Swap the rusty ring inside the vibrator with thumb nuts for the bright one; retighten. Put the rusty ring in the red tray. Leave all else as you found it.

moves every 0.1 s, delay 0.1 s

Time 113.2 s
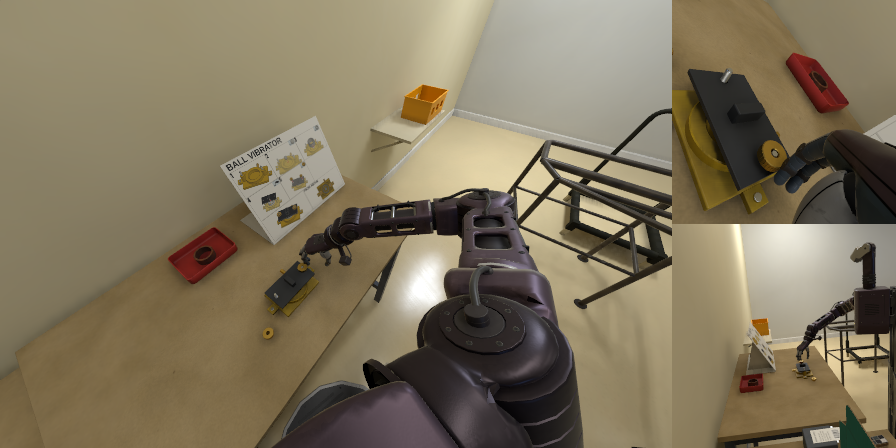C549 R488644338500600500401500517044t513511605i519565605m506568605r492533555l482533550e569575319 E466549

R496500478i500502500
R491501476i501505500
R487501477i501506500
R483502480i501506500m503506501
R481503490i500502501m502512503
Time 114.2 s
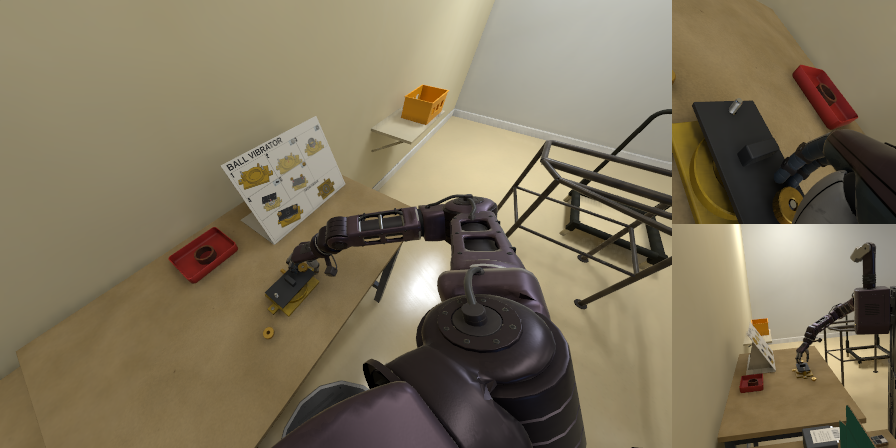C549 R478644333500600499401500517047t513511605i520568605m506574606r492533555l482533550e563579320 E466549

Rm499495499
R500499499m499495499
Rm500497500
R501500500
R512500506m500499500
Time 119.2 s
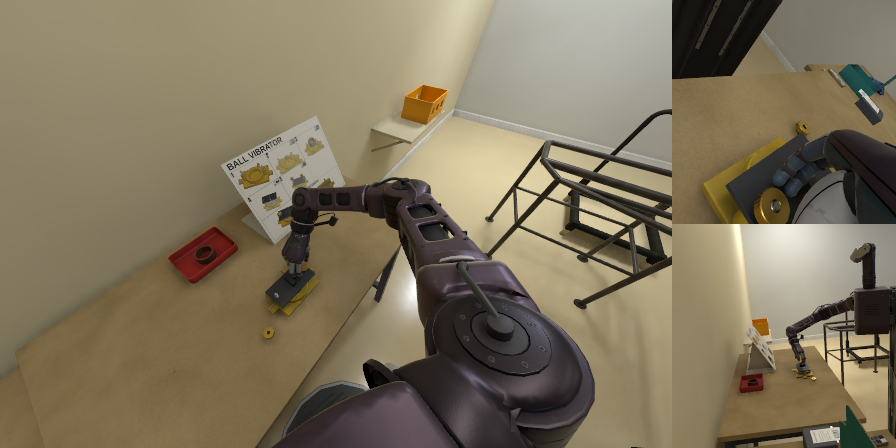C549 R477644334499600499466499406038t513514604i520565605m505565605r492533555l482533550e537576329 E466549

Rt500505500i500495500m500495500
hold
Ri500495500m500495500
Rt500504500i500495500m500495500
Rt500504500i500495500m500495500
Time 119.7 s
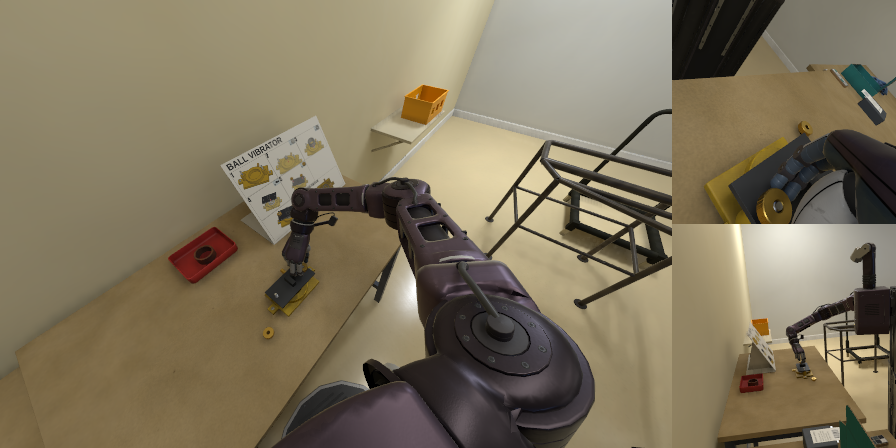C549 R477644334500600500466500406028t513519604i520559605m505559605r492533555l482533550e536576329 E466549

Ri500495500m500495500
Rt500504500i500501500m500501500
Rt500502499i499498499m500498499
Rt500509498i499495499m500495498r500500499l500500499
Rt501514496i499490498m500491497r500500497l500500498
Rt502516495i499489497m499490496
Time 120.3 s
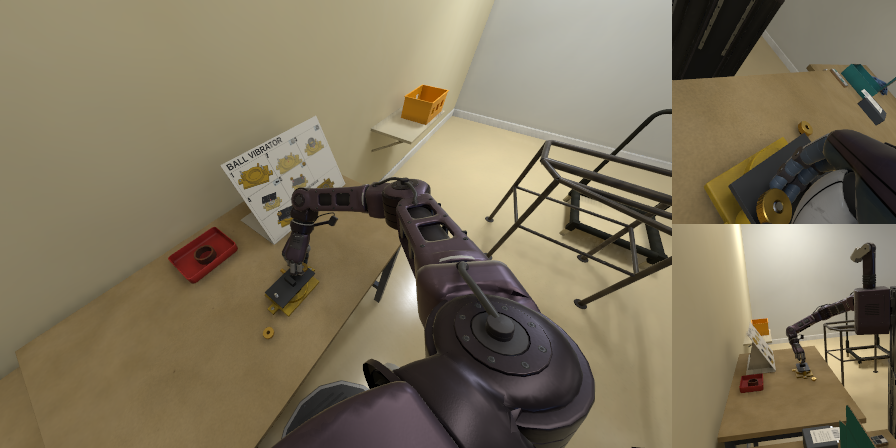C549 R477644334500600500466500406023t513522604i520558605m505558605r492533555l482533550e536576329 E466549

Rt502516495l501500498
Rr500500498l501500498
Rm500491497r500500498
Rr500500498l500500498
R499499499500502500500
R499499499500511500500r500500498l500500498e508496501
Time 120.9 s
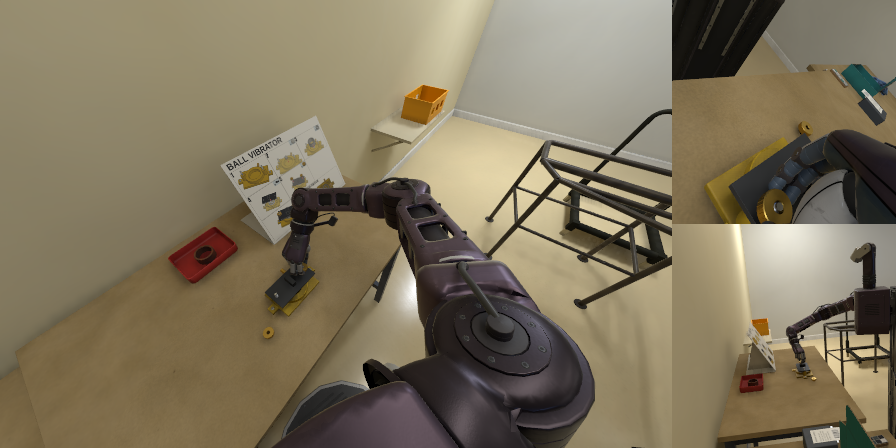C549 R477644334500600500466500406021t512523604i520557605m505556605r492533551l483533546e536576329 E466549

R500499499500521500500
R500499499500527500500
R500499499500528500500r500501498l500501499
R500499499500528500500
R499499500500528501500e522494497
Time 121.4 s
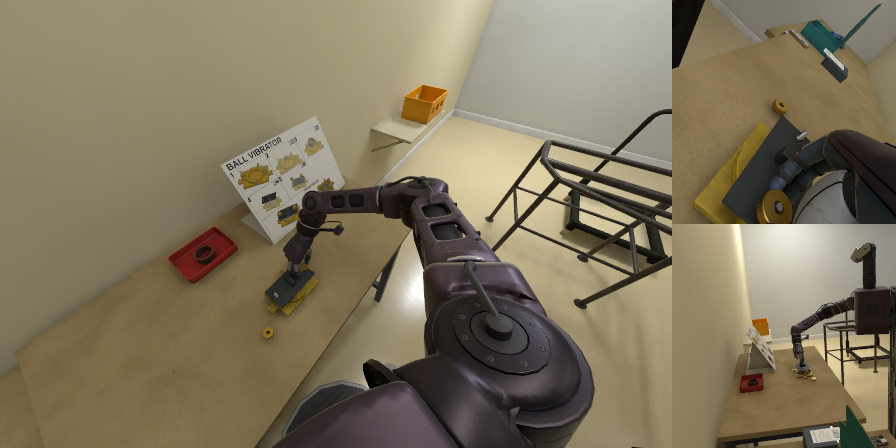C549 R477644334501600500430500428021t510523604i521556605m505557605r492534548l482534544e546575328 E466549

R499499500500529501500t506516496i498491498r499501499l500501499
R500499499500529500500
R500499499500529500500
R500500499501528500500t507516495r500501499
R500500500501528500500
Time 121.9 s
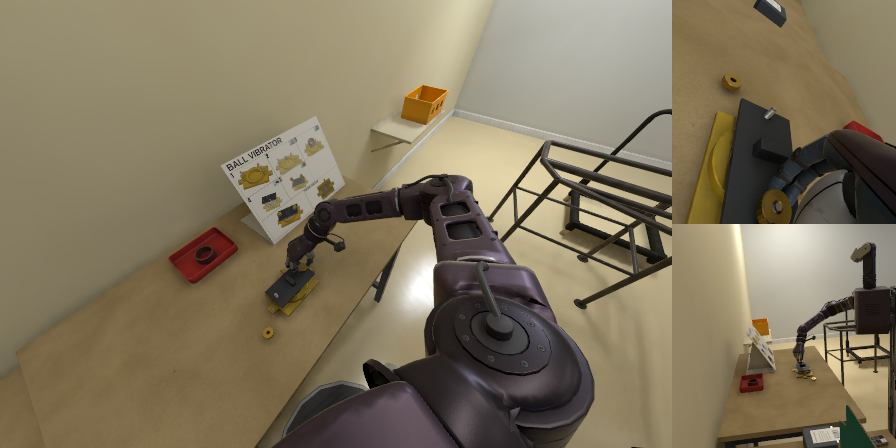C549 R477644334500600500405500469020t510523604i521556605m505556605r491535547l482535543e555572327 E466549

R500500500500528500500
R500500500500529500500
R500500498499529500500
R500500497499528500500t508516495i498489497m500494498r500501500
R499500497500529500500
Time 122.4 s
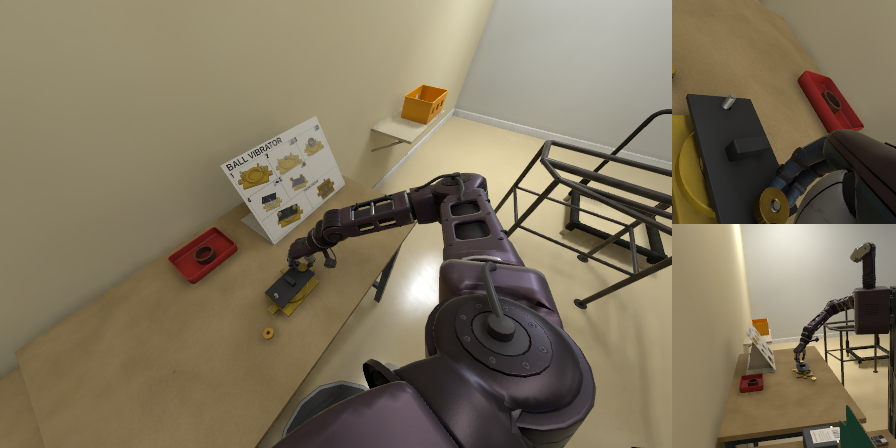C549 R477644335500600500401500517019t508524604i521557605m505554604r492536547l482535543e560572324 E466549

R499500497500529500500t512516495
R499499496500529500500
R499499495500529500500t513516495i498489496m500498499
R498499495500528500500e495513497
R497499494500518500500e495508499
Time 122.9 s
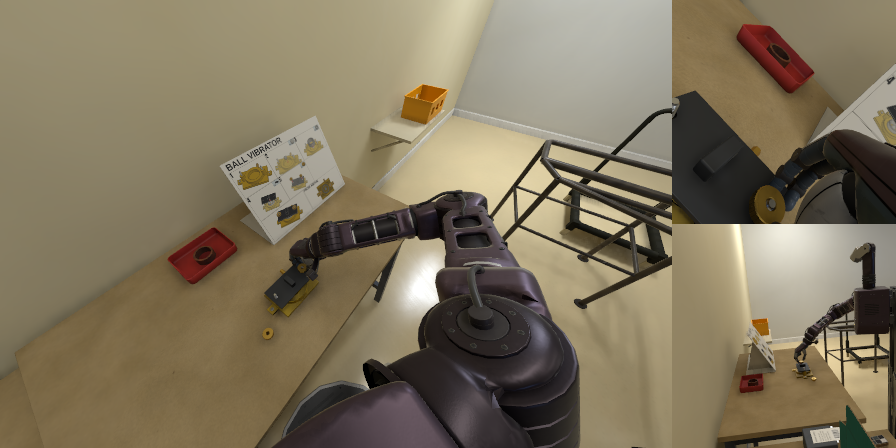C549 R477644335500600500421500561015t508526603i520556605m505550603r492536547l482535543e560579321 E466549

hold
hold
hold
R499499498500500500500
hold
hold
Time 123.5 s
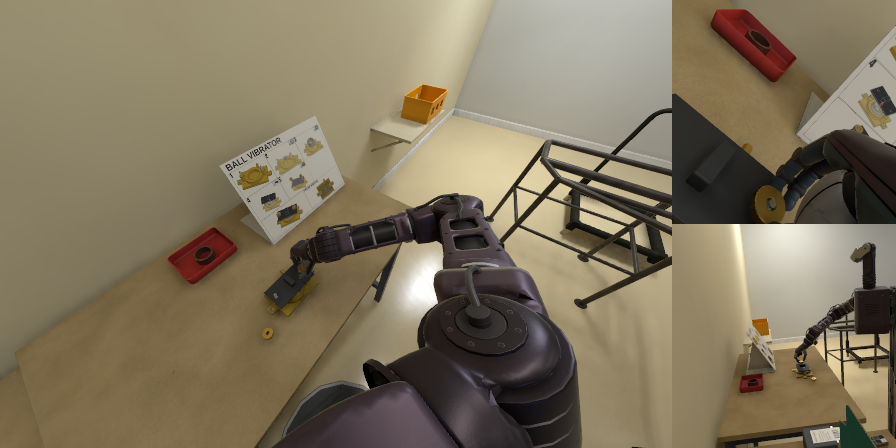C549 R478644335499600501425499566016t510525604i520556605m505550603r492536547l482535543e560580321 E466549

Rt512515495i497488497m500500501
R499499499500500500500
hold
R499500498i499489496m500497498
hold
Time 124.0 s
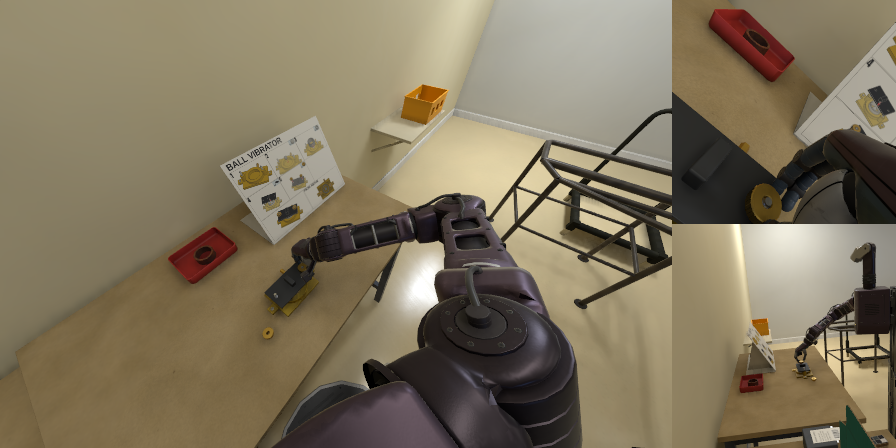C549 R478644336499600501425499566016t512525604i518555605m505551604r492536547l482535543e561580321 E466549

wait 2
Rt508513496i499491498
Rt504506498i500496499
Rt500499500i500501500m500501500
Rt500497500i500502500m500503500
Rt501496500i500504500m500505501
Rt502488500i500512500m500515502r500500501l500499502
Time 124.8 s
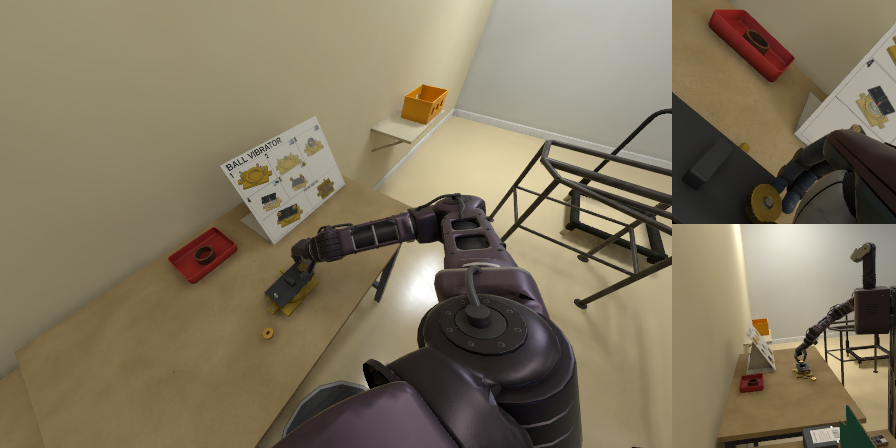C549 R478644336499600501425499566019t511522604i519558605m505550602r492536547l482535543e561580321 E466549

Rt502487500i501511500m500517502r500498505l500499504
Ri501506500m500514502r500499504l500499504
Rt500497500m500506501r500497504
Rr500499504
Rr500499504l500500501
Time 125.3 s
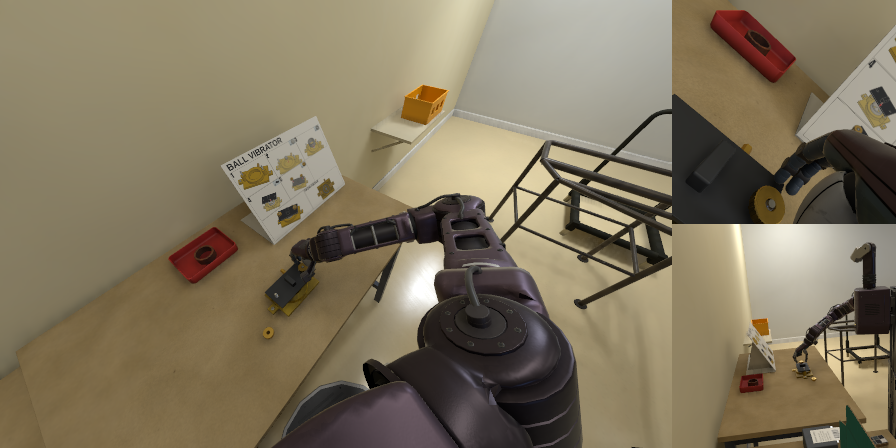C549 R478644336499600501425499566045t513510604i520567605m505567605r492534552l482533547e561580321 E466549

Rl500500501
Rl500500501
Rl501499502
hold
Rm500501500l500500501
R499499498t500502500m501500500l500500501
R497500496t500507500i500497500m500497500l500501500
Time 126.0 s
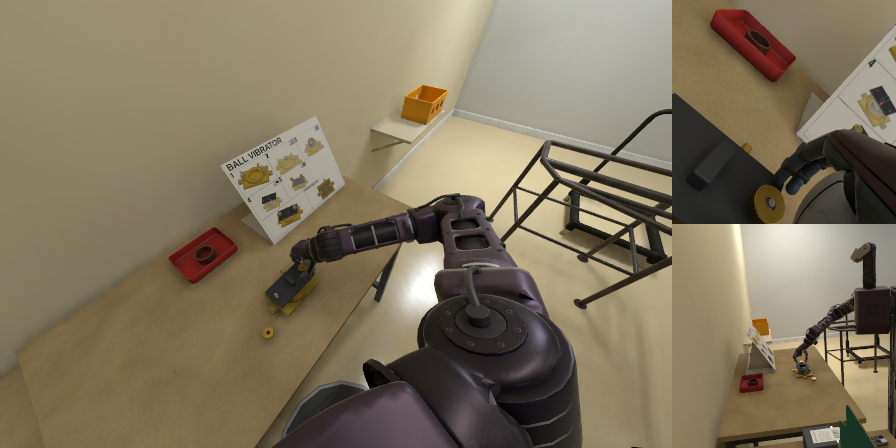C549 R478644336499600501425499566044t513511604i520567605m505567605r492533555l482533550e561580321 E466549

R496500495499500499500t500502500i500499500m500499500
Rt500508500i500496500m500496500r500501499l500500499
R498499499500494499500t500499500i500499500m500499500r500501500l500499500
R499500499500474500500
R500500499500458500500r500500501l500500501
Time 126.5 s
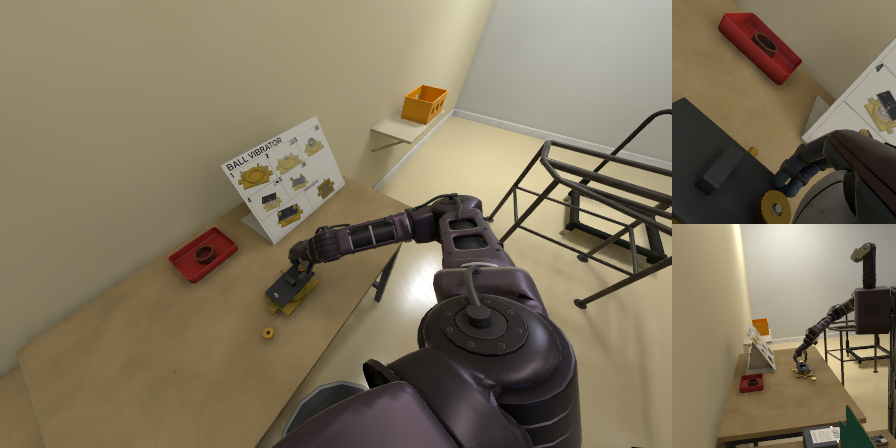C549 R477644334501600500421501561035t513516604i520564605m505564605r492534555l482533549e560580322 E466549

R500499499500459501500e497471511
R499498500500466501500e487466515
R499499499500470500500e481464516
R500499501500471500500
R500499501501472500500
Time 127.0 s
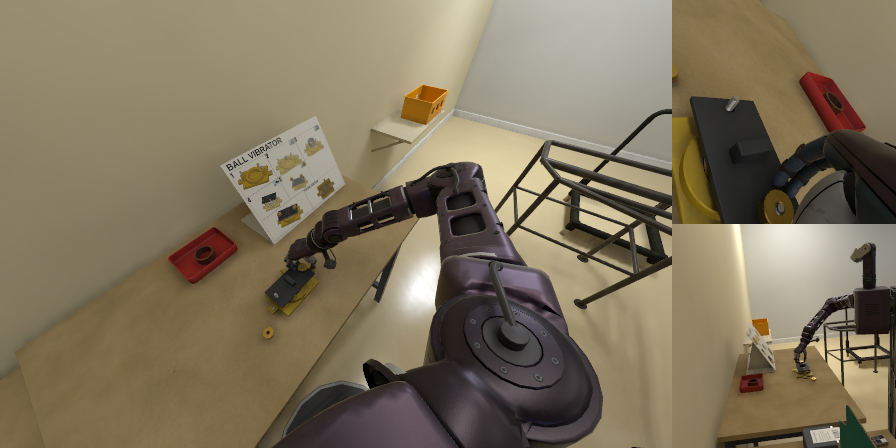C549 R477644334501600500400501497038t513514604i520565605m505564605r492534556l482533550e555564328 E466549

R499499500500472500500
R499499498500470500500
R499499498499465500500
R499499498500456500500e476513503
R499499499500448500500
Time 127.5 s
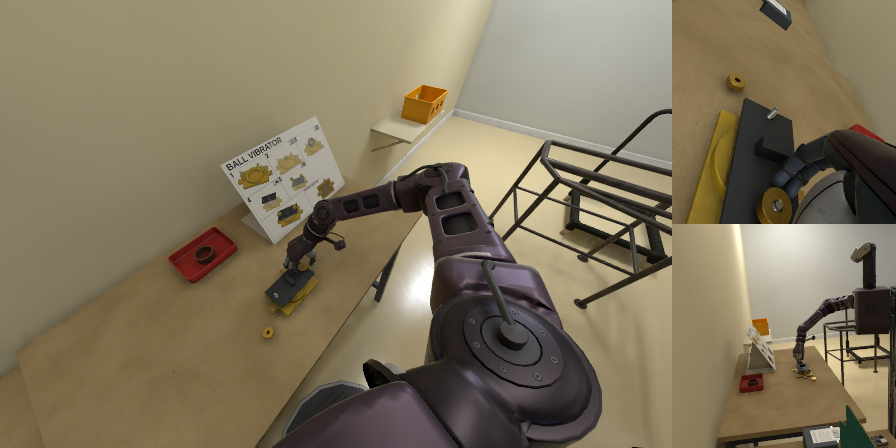C549 R477644334500600500418500443038t513514604i520565605m505564605r492534556l482533550e548569329 E466549

R499499499500443500500
R499500499500452500500
R499500498500473500500
R500500499501491499500
Re498496501
